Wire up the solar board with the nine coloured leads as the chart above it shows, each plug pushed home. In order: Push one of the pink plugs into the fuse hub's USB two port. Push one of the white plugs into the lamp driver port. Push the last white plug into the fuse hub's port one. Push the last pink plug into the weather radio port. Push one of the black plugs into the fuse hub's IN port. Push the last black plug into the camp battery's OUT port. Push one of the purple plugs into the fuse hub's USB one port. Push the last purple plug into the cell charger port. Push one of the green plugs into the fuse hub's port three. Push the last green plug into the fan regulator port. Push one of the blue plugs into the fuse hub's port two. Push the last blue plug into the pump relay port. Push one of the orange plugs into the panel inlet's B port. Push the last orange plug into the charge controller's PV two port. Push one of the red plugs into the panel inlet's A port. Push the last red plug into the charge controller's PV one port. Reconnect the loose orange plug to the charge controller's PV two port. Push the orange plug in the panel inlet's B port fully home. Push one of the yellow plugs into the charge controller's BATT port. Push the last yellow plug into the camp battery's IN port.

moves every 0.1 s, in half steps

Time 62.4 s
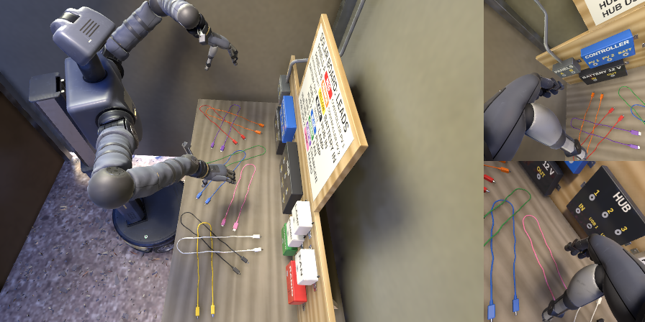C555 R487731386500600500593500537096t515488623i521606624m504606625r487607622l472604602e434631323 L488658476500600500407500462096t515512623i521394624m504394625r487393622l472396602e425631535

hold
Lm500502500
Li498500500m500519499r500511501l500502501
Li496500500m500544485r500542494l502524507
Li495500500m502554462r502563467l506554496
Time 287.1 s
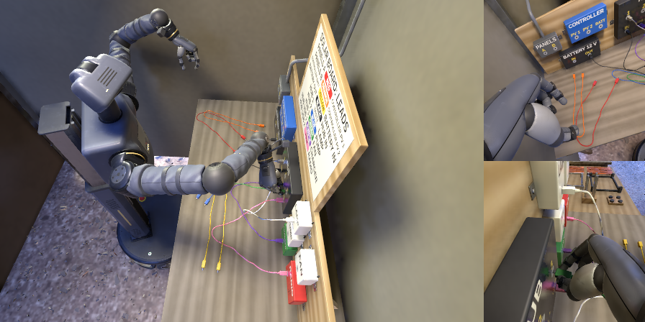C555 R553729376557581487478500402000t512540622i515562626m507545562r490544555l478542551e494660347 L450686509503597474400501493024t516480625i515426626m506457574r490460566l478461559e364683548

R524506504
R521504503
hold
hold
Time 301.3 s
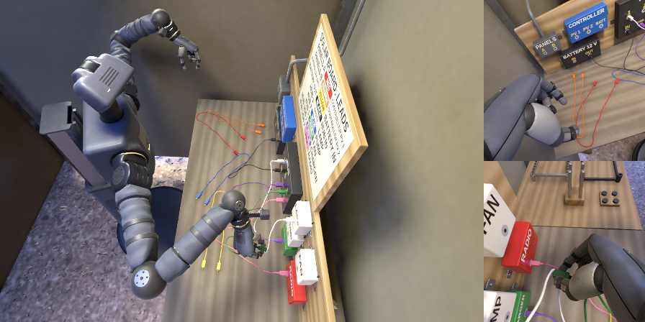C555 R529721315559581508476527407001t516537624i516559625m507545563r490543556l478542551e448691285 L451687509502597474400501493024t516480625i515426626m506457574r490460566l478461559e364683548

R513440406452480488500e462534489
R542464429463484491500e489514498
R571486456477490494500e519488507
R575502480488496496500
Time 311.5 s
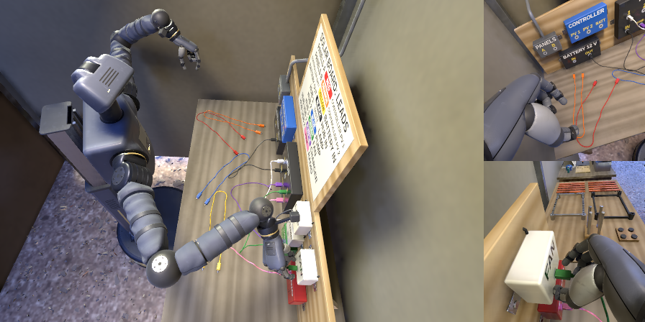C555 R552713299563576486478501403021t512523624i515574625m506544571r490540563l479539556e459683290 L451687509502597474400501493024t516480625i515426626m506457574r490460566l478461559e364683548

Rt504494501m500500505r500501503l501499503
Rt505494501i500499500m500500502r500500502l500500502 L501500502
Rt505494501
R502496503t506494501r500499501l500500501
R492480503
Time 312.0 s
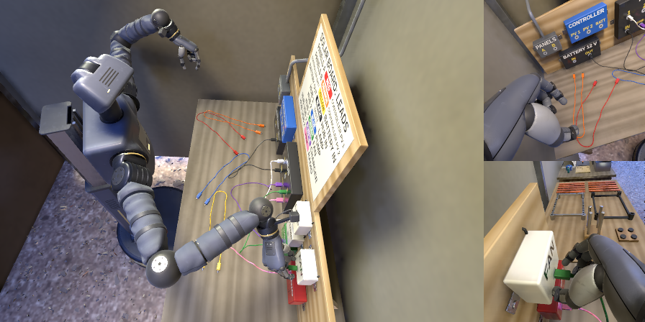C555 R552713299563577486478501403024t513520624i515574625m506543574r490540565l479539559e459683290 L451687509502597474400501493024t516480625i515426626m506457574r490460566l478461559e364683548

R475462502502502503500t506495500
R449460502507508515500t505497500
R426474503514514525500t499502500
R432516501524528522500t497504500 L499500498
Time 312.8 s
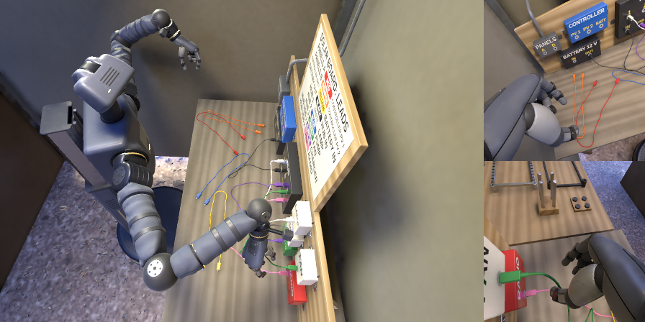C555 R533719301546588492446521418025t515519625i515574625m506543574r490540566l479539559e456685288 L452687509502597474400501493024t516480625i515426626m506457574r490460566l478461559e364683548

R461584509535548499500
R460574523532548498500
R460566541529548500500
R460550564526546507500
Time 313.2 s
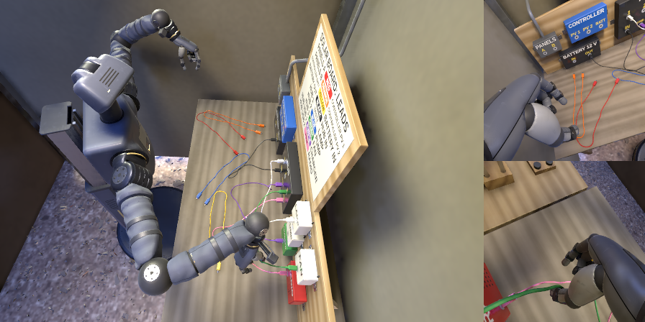C555 R524738306545589497420539454025t515519625i515574625m506543574r490540566l479539559e453689287 L451687509502597474400501493024t516480625i515426626m506457574r490460566l478461559e364683548

R460536581523546514500 L499500503
R462520599522544519500e532478520
R462508611522544524500
R462498618521542525500
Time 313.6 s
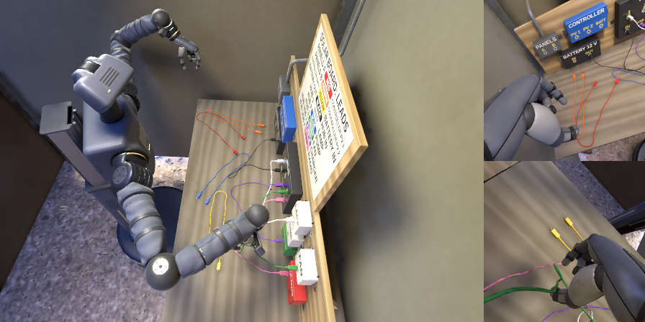C555 R516744323535594498407534486024t515519625i515574625m506543574r490540566l479539559e459686290 L451687509502597474400501493024t516480625i515426626m506457574r490460566l478461559e364683548

R460498622518538524500
R460496622512534526500
R457496621507528526500e554476543
R455498622500522526500e562472555 L500500500
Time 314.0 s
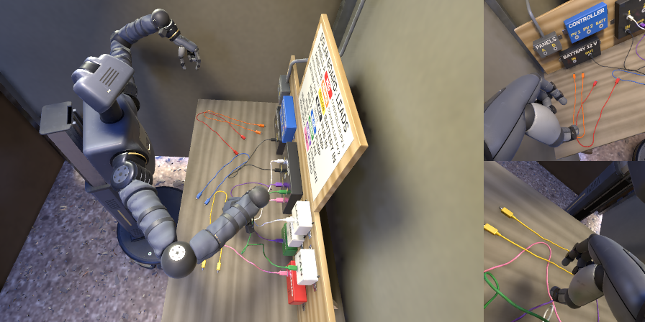C555 R505744352514599500402514517024t515519625i515574625m506543574r490540566l479539559e469681297 L451687509502597474400501493024t516480625i515426626m506457574r490460566l478461559e364683548

R455498622494518528500e568472568
R453502622488514529500e572476582
R449504619481512529500
R443510618471508526500
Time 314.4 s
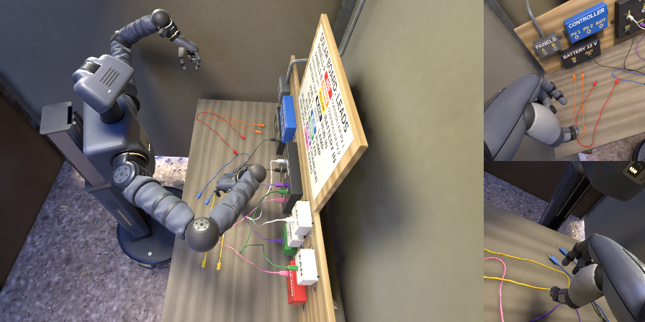C555 R495744374495600492404498528024t515519625i515574625m506543574r490540566l479539559e484676314 L451687509502597474400501493024t516480625i515426626m506457574r490460566l478461559e364683548

R437520615459504522500
R433530606448502515500
R433538591442502509500
R439554564448512508500e531518628
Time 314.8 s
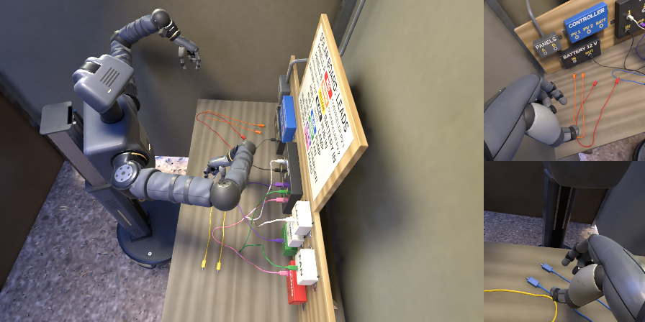C555 R481748396480590460406494533024t515519625i515574625m506543574r490540566l479539559e498676346 L451687509502597474400501493024t516480625i515426626m506457574r490460566l478461559e364683548

R447568537459524507500e517538582
R465566508476528504500e509550521
R480556491491524501500e503550479
R492532488500516500500e499532469
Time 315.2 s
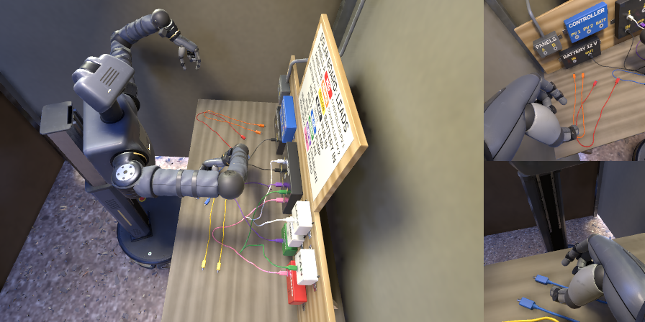C555 R471762402467575442413501550024t515519625i515574625m506543574r490540566l479539559e500686354 L451687509502597474400501493024t516480625i515426626m506457574r490460566l478461559e364683548

hold
hold
hold
R489512483t500504500i500496500
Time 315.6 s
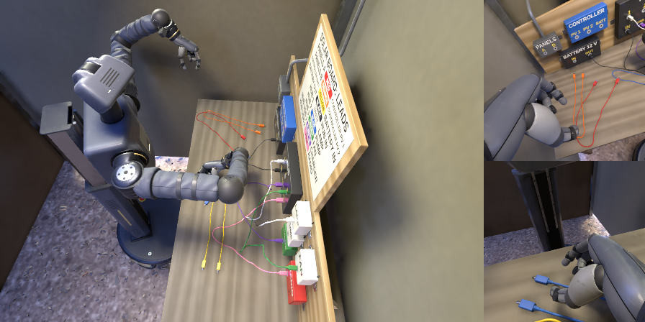C555 R470763401466575444415501553024t515519625i515574625m506543574r490540566l479539559e500687352 L451687509502597474400501493024t516480625i515426626m506457574r490460566l478461559e364683548

R480524465500498500500t500506500i500495500
R474534457i500495500
R474536460500498500500t500501500i500499500e496532464
R483534473t500508498i501492498m500500499r500500499e496538472 Le501500502
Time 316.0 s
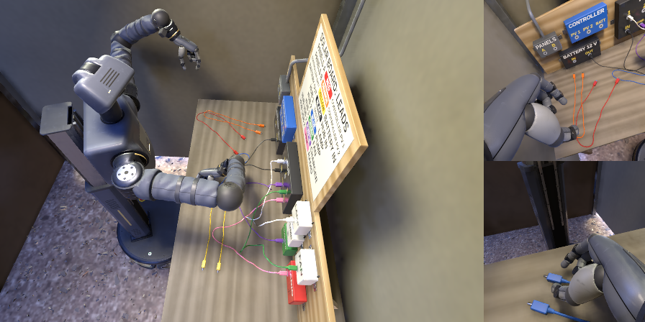C555 R466769394466575444414501552017t515525625i515569626m506543574r490540566l479539559e500691346 L451687509502597474400501493024t516480625i515426626m506457574r490460566l478461559e364683548

R490530485500498500500t500503500i500497500m500500501r499500500
R497520495t500507499i500493499m500500499r500500499
Rt499498501i499501501m500500501r500500501
Rt498498500
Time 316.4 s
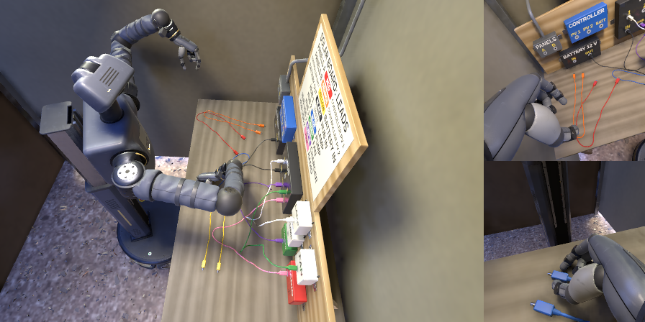C555 R464774392467575443414501551009t517530624i516564625m506543573r490540566l479539559e499694345 L451687509502597474400501493024t516480625i515426626m506457574r490460566l478461559e364683548

hold
Rt498503500i499498500
Ri500497500
R502506499t499504500i500496500
Rt499505500i500495500
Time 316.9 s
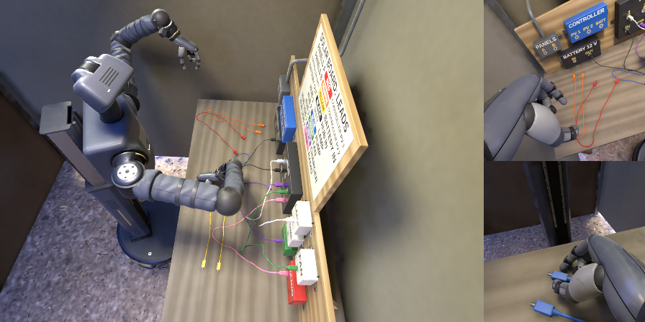C555 R464774392467575443414500551008t517531625i516563626m506543574r490540566l479539559e499694345 L451687509502597474400501493024t516480625i515426626m506457574r490460566l478461559e364683548

Ri500495500
Rt498505500i500494500
Rt498505500i500493500
Rt499501500i500496499
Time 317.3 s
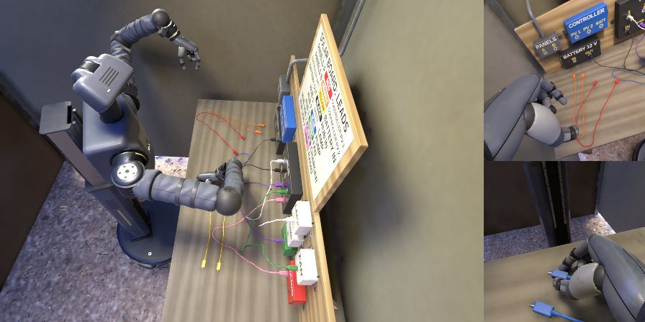C555 R464773392466575443414500551003t516534625i516561627m506543574r490540566l479539559e499695345 L451687509502597474400501493024t516480625i515426626m506457574r490460566l478461559e364683548

Rt500513495i502485494m500500499r500500498l500501499
Rt501524490i504474488m500500497r500500497l501500498
Rt503532484i506468483r500500497l501500497
R501502497m500500497r500500497l501500497
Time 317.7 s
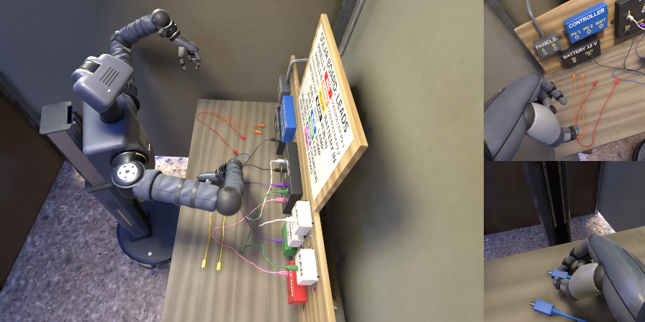C555 R464774392467575443414500551000t517536624i517559626m506543572r490540564l479539557e499695345 L451687509502597474400501493024t516480625i515426626m506457574r490460566l478461559e364683548

R501478502499490498500t502531485m500500497r500500497
R505446508499478498500m500500497r500500497l500500498
R515410516500462500500t502528487i506471486m500500497r500500497l500500498
R526388519500450500500t502524490i505475489m500500497l500501498
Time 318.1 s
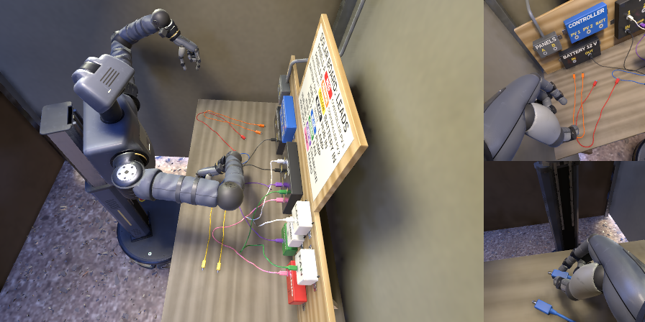C555 R466763393476575439407501537000t516536624i516558626m506544568r490540560l479539554e500688350 L452687509502597474400501493024t516480625i515426626m506457574r490460566l478461559e364683548

R540380514500442500500t502527488i505473487m500500497r500501497l500501498
R549380506500438500500t503530486i506470485m500500497l500501498
R555380500498436501500t503531485i507468483m500500497
R558384498497436499500r500501499l500501499e478406543
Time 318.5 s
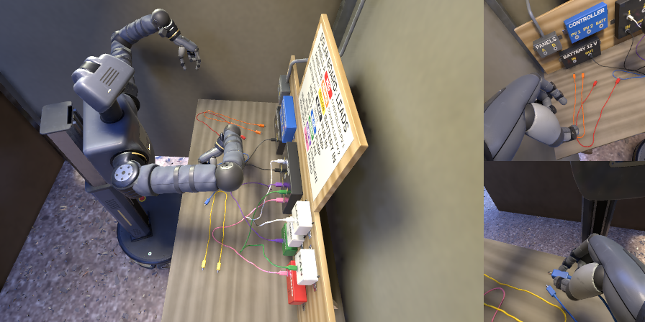C555 R477738395505576435400501493000t516536624i516559626m506544565r490541557l478540552e499674359 L451687509502597474400501493024t516480625i515426626m506457574r490460566l478461559e364683548

R563396497497434499500i506468484m500501498e464386547
R565410498498434501500r499501499l500501499e455388541
R572434496498432501500e454406532
R577458493500432500500e454420525
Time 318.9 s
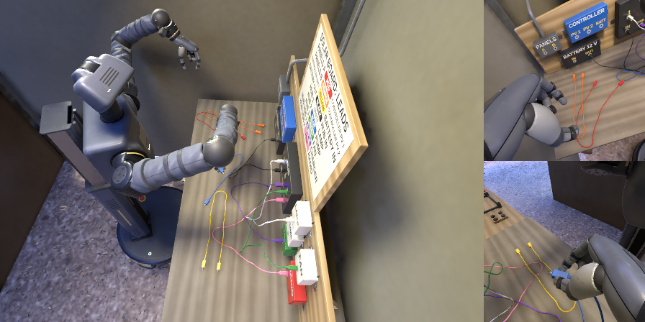C555 R492719395535576445415501447000t516537624i516559626m506545563r490542556l478542551e491651367 L451687509502597474400501493024t516480625i515426626m506457574r490460566l478461559e364683548

R583484491500432500500i506468483r500502499e460440519
R587504491497432499500e479468501
R592524490497430499500e499498484
R596536490500432500500e511512469
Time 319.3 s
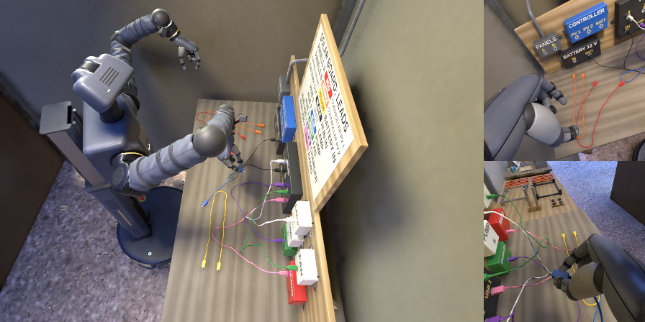C555 R509718394555576465445501416000t516536624i516559626m506545563r490543556l478542551e486644367 L451687509502597474400501493024t516480625i515426626m506457574r490460566l478461559e364683548

R602540491501440502500e519524459
R607538492501450502500e520532458
R605534493500464500500
R597528494499478498500
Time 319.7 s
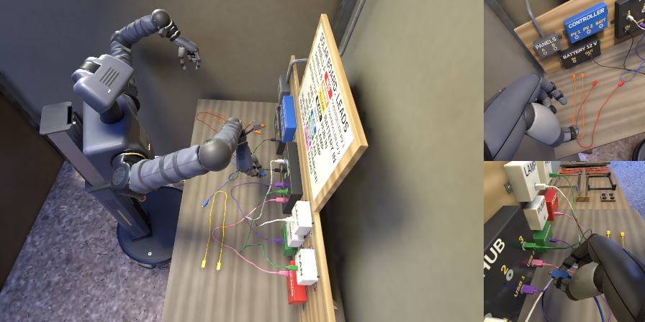C555 R534726393564576490485500401000t516536624i516559626m506545563r490543556l478542551e490650360 L451687509502597474400501493024t516480625i515426626m506457574r490460566l478461559e364683548

R580522498502490499500
R561516498502496499500e516528495
R534508497e511522495
R512504497
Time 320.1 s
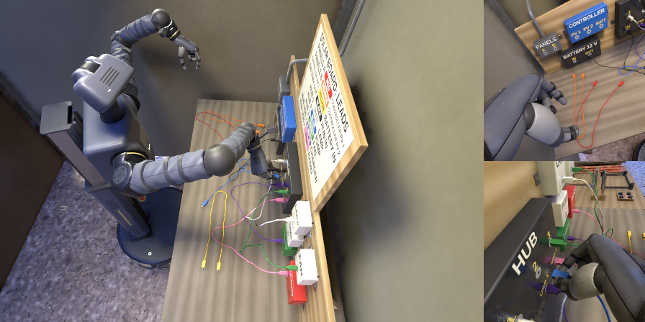C555 R547729393564576493489500401000t516536624i516559626m506545563r490543556l478542551e493655359 L451687509502597474400501493024t516480625i515426626m506457574r490460566l478461559e364683548

Rt502528488i506471486
Rt501520492i504478491
Rt501514495i503484494
hold
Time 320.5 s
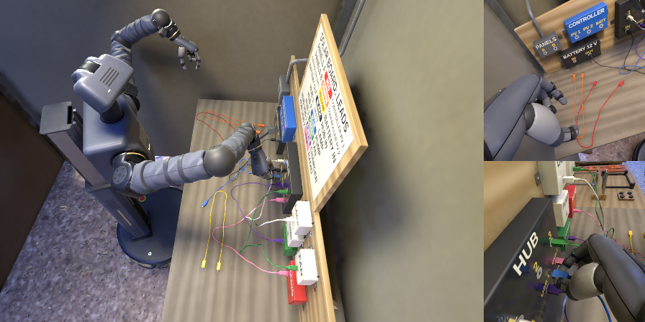C555 R547729393565576493489501401001t516536624i516559626m506545563r490543556l478542551e493655359 L451687509502597474400501493024t516480625i515426626m506457574r490460566l478461559e364683548

R499500498
hold
hold
hold
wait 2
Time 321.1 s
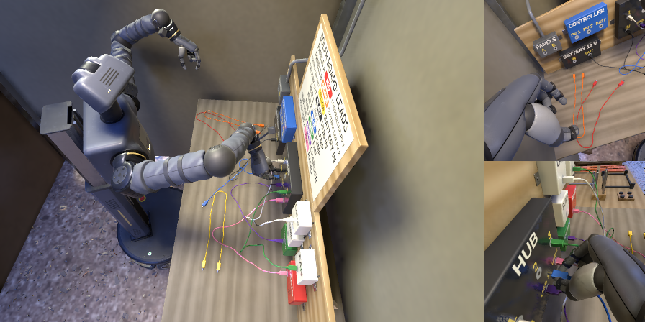C555 R547730393565576493489501401001t516535624i516559626m506545563r490543556l478542551e493655359 L451687509502597474400501493024t516480625i515426626m506457574r490460566l478461559e364683548

R511496502501500509500
R520492506501500516500t501516494i502483493
R519494504502498513500
R513498501
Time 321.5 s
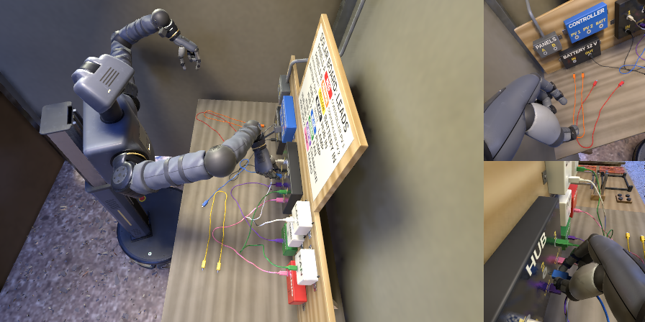C555 R550729394558581494490500401002t516535624i516559626m506545563r490543556l478542551e493656359 L451687509502597474400501493024t516480625i515426626m506457574r490460566l478461559e364683548

R507500500500500500500
R504500499
R506502498
R507502500500502500500
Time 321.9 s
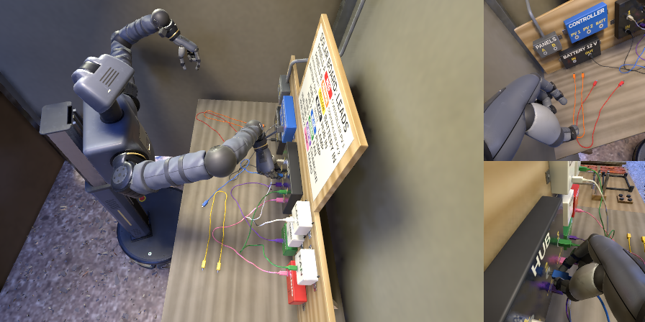C555 R551729393558581494490500401002t515535624i516558625m506545563r490543556l478542551e493656360 L451687509502597474400501493024t516480625i515426626m506457574r490460566l478461559e364683548

Rt502519493i503482493
R504502499t503522492i504479492
Rt504525490i505476490
Rt504528488i504472487
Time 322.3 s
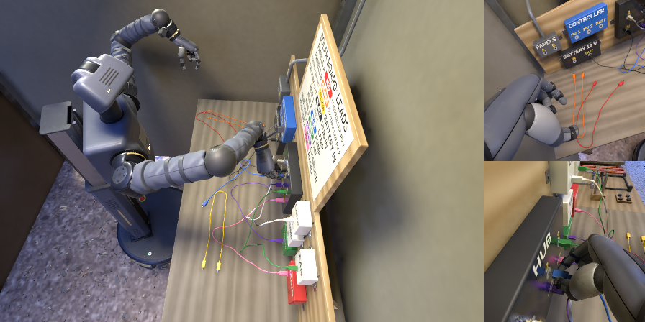C555 R551729393558581494489500401000t515537624i517559626m506545563r490543556l478542551e493657360 L451687509502597474400501493024t516480625i515426626m506457574r490460566l478461559e364683548

Rt505530486i505468483
Rt506532484i507466482
Rt506533484i507465481
Ri507466482
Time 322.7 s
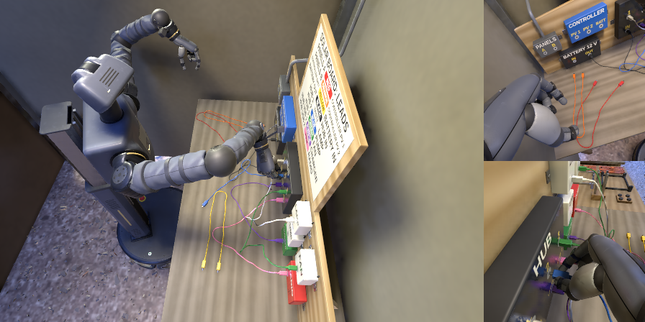C555 R551729393558581494489500401000t515537624i516559626m506545563r490543556l478542551e493657360 L451687509502597474400501493024t516480625i515426626m506457574r490460566l478461559e364683548

hold
R506502501
R507502500500502500500
R507504500
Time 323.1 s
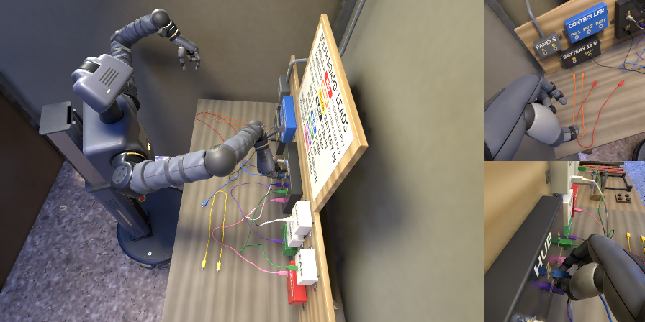C555 R552729394558581493488500401000t515537624i516559626m506545563r490543556l478542551e494657360 L451687509502597474400501493024t516480625i515426626m506457574r490460566l478461559e364683548

R508504502
R508504502500502500500
R508504502
R511504502502502499500
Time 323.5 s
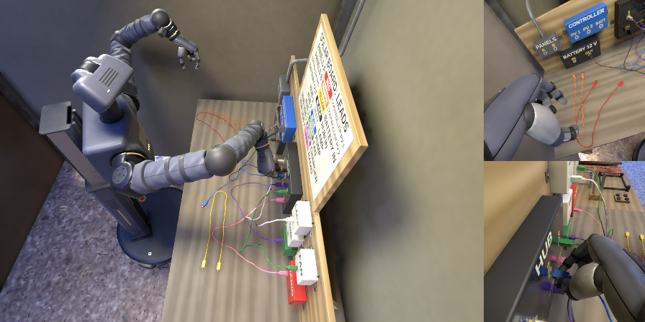C555 R552729394558581492487500401000t514537624i516559626m506545563r490543556l478542551e494658361 L451687509502597474400501493024t516480625i515426626m506457574r490460566l478461559e364683548

R512504504502504499500
R513506506500504500500
R515508505500504500500
R518508505500506500500t507532484
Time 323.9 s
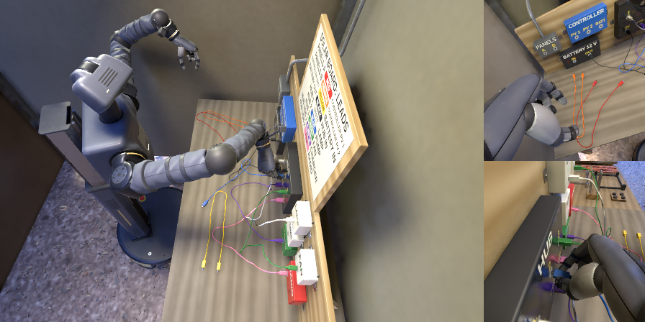C555 R552729394558581490483500402000t514538624i516560626m506545563r490543556l478542551e494659363 L451686509503597474400501493024t516480625i515426626m506457574r490460566l478461559e364683548

R520506506500506500500
R523506506502504499500
R525506505502504499500t505531484i507464481
R525506505502504499500
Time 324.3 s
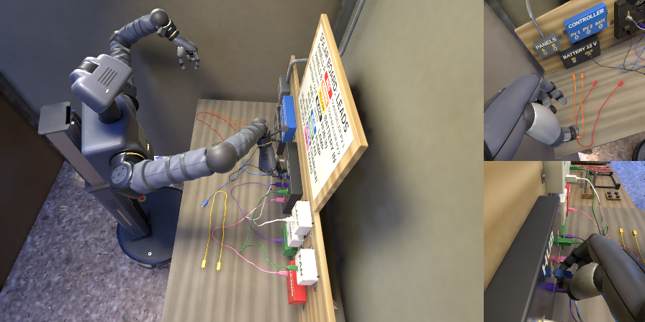C555 R553729395557581487478500402000t511540623i515561626m506545563r490543556l478542551e495660365 L450686509503597474400501493024t516480625i515426626m506457574r490460566l478461559e364683548

R524506504
R519506504
R516504506t510528486
hold
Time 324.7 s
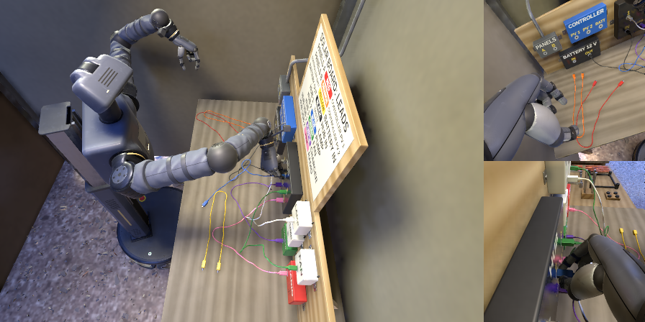C555 R555729394557581487477500403000t509541622i516562627m506545563r490543556l478542551e495661366 L451686509503597474400501493024t516480625i515426626m506457574r490460566l478461559e364683548

hold
R513506506
R508506505
R505504504
R501504502
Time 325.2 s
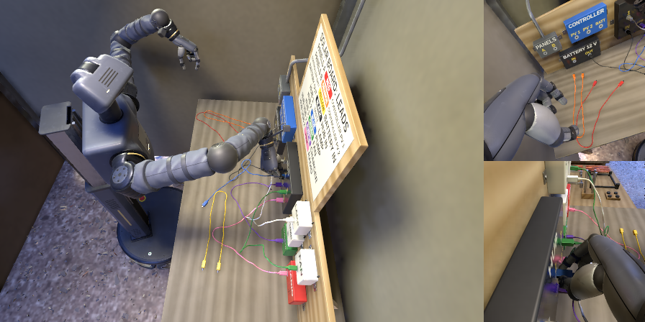C555 R555729394557581487477500403000t510541622i516562627m506545563r490543556l478542551e495660366 L451686509503597474400501493024t516480625i515426626m506457574r490460566l478461559e364683548

R498504501
R498502501500500500500
R500502500
L502500499
